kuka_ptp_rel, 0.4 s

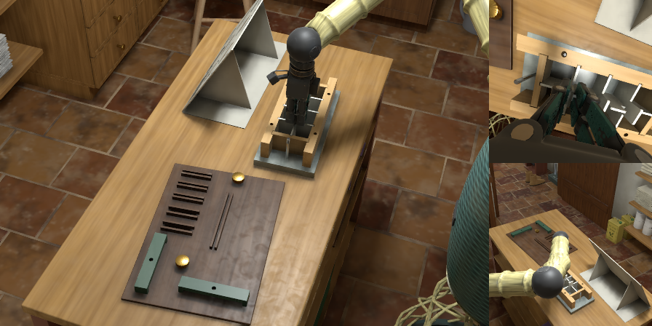R joints 132 51 44 119 108 69 53, 638 -261 101, 1 2 -100, 2 -100 -2, 13. Torso joints 526. Camera 345 1178 1415, 20 -67 -72, -95 -31 2

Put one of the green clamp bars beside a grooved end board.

PTP_REL {A1 1.77, A2 -1.58, A3 2.21, A4 -1.54, A5 3.67, A6 2.58, A7 -2.92}
